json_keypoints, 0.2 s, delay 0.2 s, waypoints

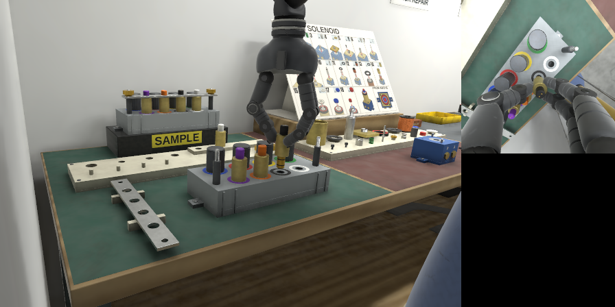R 533 -30 128, -2 -1 -100, -79 -61 3, 14, tips 0 -19 176, 15 19 178, -15 17 178. Base. Camera 55 386 268, 81 -51 -28, -52 -85 4
{"arm": {"points": [535.9, -28.4, 247.7, 546.7, -19.4, 127.3, 519.5, -40.3, 128.2], "thumb": [0.0, -19.1, 175.7], "index": [15.2, 18.7, 177.9], "middle": [-15.2, 16.7, 177.8]}, "base": [0.0, 0.0, 0.000]}

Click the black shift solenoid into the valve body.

{"arm": {"points": [535.6, -28.3, 244.7, 540.7, -23.6, 124.5, 524.5, -36.1, 125.0], "thumb": [0.0, 10.9, 160.0], "index": [15.2, -7.6, 166.4], "middle": [-15.2, -7.7, 166.4]}, "base": [-0.8, -0.4, 0.000]}
